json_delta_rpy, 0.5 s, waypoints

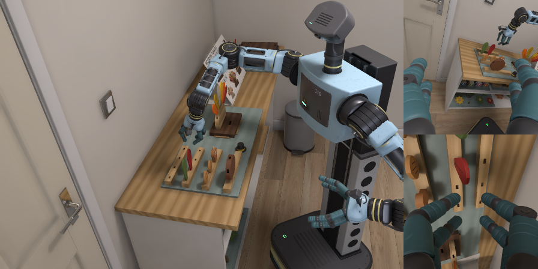R 549 -243 190, 17 -27 -95, 81 -51 30, 26, tips 19 -21 131, 19 22 131, -19 21 131, -19 -21 131. L 341 395 321, 63 -74 -23, -66 -67 35, 112, tips 19 66 131, 19 -66 131, -19 -66 131, -19 66 131. Base. Camera 824 1017 1125, -20 -79 -58, -94 32 -10

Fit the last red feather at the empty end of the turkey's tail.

{"right": {"position": {"x": 23.8, "y": 25.9, "z": -17.3}, "rotation": {"roll": 2.0, "pitch": -2.5, "yaw": 0.3}, "thumb": {"thumb_x": 0.0, "thumb_y": 0.2, "thumb_z": 0.0}, "index": {"index_x": 0.0, "index_y": 0.6, "index_z": -0.1}, "middle": {"middle_x": 0.0, "middle_y": 0.5, "middle_z": -0.1}, "ring": {"ring_x": 0.0, "ring_y": -0.1, "ring_z": -0.1}}, "left": {"position": {"x": 0.1, "y": -0.2, "z": 0.0}}}
